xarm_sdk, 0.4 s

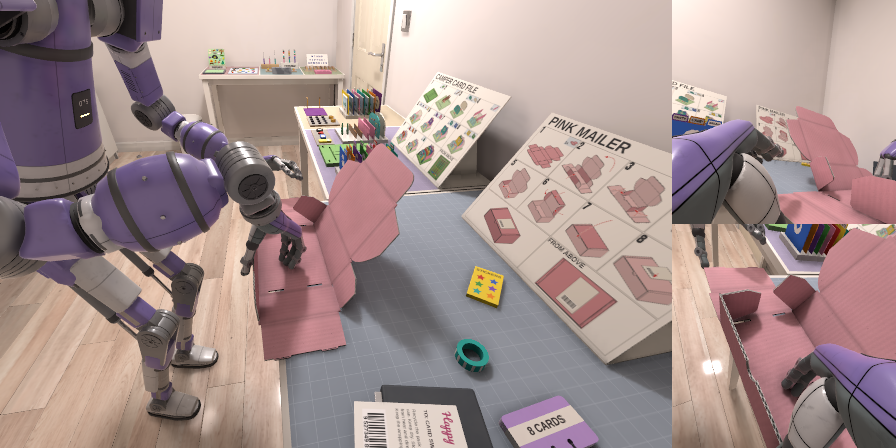R 436 -193 810, -27 -17 -95, 60 74 -30, 77, tips 16 -1 124, 21 92 125, 4 90 124, -12 88 122. L 402 112 816, 41 -80 -43, -80 -9 -59, 96, tips 15 16 121, 21 -105 124, 4 -110 124, -13 -110 120. Base. Camera 566 -644 1214, 0 83 -56, 100 2 3
right.set_servo_cartesian([436.2, -192.6, 810.0, -162.5, -5.5, 139.1])
right.set_gripper_position(686)
right.move_thumb(16.3, -1.4, 124.2)
right.move_index(20.9, 92.2, 125.4)
right.move_middle(4.5, 89.8, 124.4)
right.move_ring(-12.3, 87.9, 121.6)
left.set_servo_cartesian([401.7, 112.2, 815.8, -126.3, -43.1, -126.3])
left.set_gripper_position(850)
left.move_thumb(14.8, 15.5, 121.1)
left.move_index(21.2, -105.3, 124.3)
left.move_middle(3.6, -109.9, 123.6)
left.move_ring(-12.8, -109.9, 119.8)
base.move(0.0, 0.0, 0.0)

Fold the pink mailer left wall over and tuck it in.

right.set_servo_cartesian([432.1, -196.6, 798.8, -160.0, -5.9, 138.8])
right.move_thumb(15.3, 0.1, 124.4)
right.move_index(20.5, 94.6, 125.1)
right.move_middle(3.4, 90.8, 125.1)
right.move_ring(-12.4, 87.7, 121.6)
left.set_servo_cartesian([412.2, 82.0, 812.5, -126.3, -44.2, -126.8])
left.move_index(21.4, -109.1, 121.7)
left.move_middle(3.7, -109.5, 123.1)
left.move_ring(-12.8, -110.1, 119.7)
base.move(-0.1, -0.2, 0.0)
